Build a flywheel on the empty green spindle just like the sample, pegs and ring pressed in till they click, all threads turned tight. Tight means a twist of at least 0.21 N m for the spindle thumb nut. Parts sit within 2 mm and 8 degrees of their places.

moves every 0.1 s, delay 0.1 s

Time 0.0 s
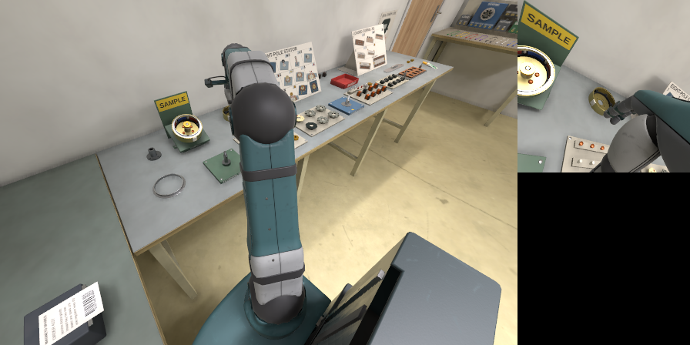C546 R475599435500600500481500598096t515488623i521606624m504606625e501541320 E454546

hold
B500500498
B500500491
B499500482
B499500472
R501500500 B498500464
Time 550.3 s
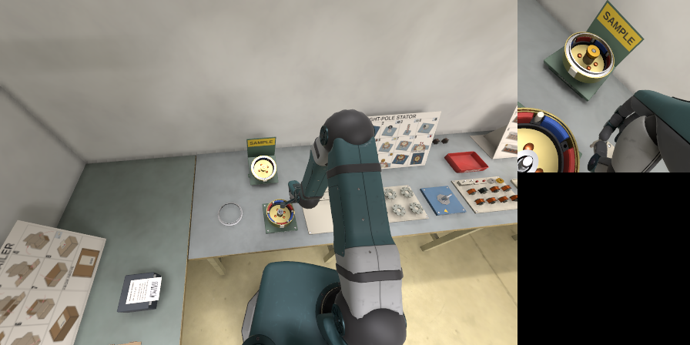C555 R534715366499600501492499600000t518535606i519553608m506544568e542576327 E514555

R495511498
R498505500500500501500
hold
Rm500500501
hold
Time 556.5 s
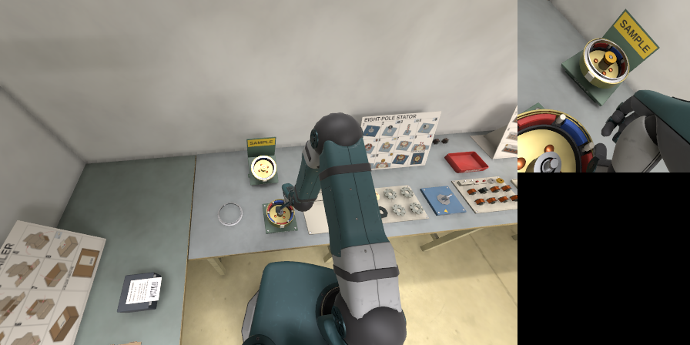C555 R532716365501600501486499599005t517532607i518562608m507543574e540575327 E514555

R500492500
hold
R500499500499500500500
hold
hold
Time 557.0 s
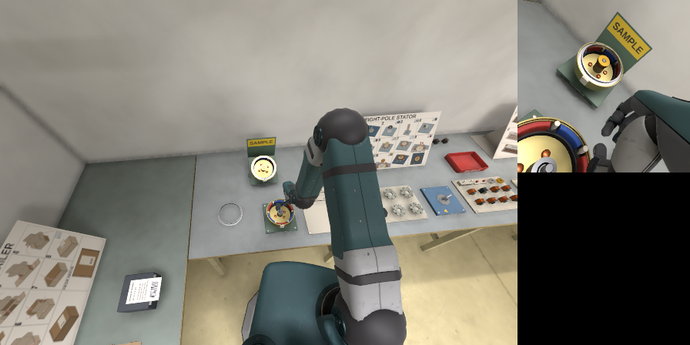C555 R532713365500600500488500599005t517532607i518562608m507543574e540573326 E514555

hold
Rt512506502i499509504m499500506
Rt534521499i499535510m498510531
Rt545538489i503560503m497553551
Rt536551475i506567486m498597530
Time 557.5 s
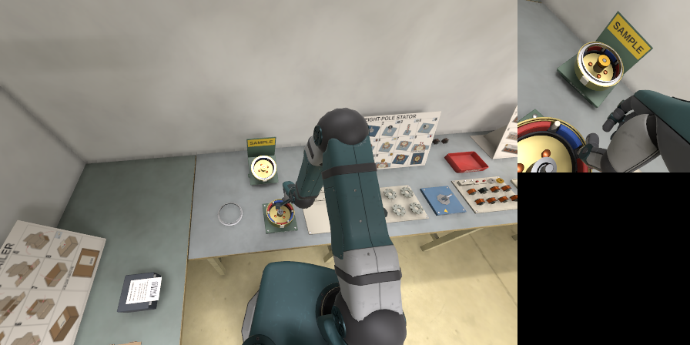C555 R532713365500600500488500599010t549549608i517595619m505554607e540573326 E514555

Rt509553467i508547479m500599496
Rt495538473i507522484
Rt487521485i504504496m501513491
Rt492504498i498489511m500494504
Rt495486510i491460526m499451520
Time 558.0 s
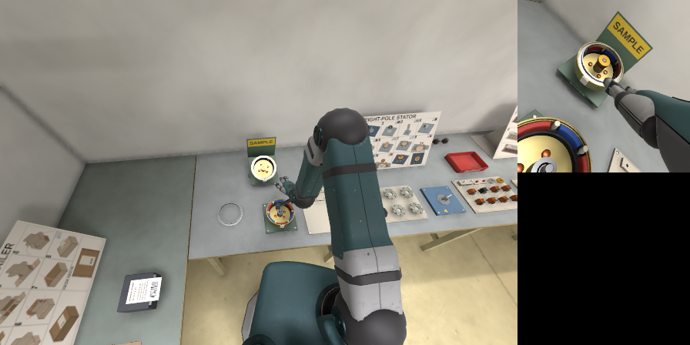C555 R532713365500600500488500599024t557603573i526639602m504645610e540573326 E514555

Rt490470514i490430527m500411498
Rt479458510i495422514m502410467
Rt470456498m503444450
Rt477468495i501475497m502482464
Rt486482497i501492498
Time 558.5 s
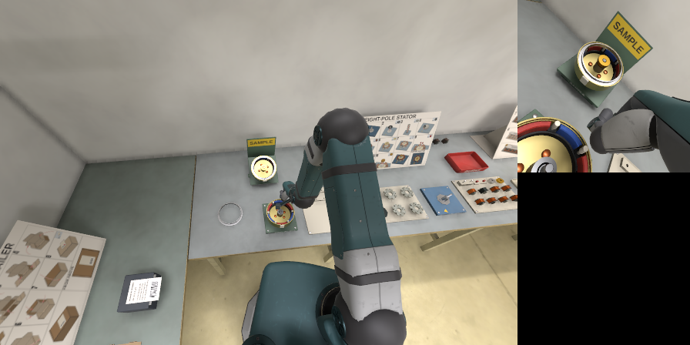C555 R532713365500600500488500599000t529552584i517553626m506544579e540573326 E514555

Rt494494497i500497499m500499496
R500501499t498498499
R499506500t497498498
R498511500i500498499
R499509500
